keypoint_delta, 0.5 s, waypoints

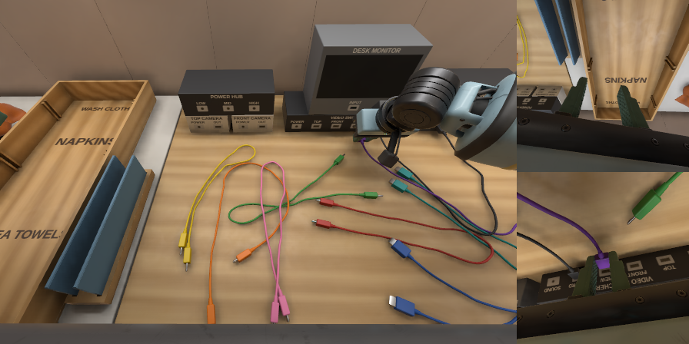R 261 389 404, 0 87 50, -100 0 0, 19. L -391 195 250, 7 97 25, -97 0 26, 45. Base. Head 0 53. Camera 429, 0 80 60, 100 0 0

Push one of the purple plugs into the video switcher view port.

R505507534481500500518500499 L500500500 B500500500 E500499
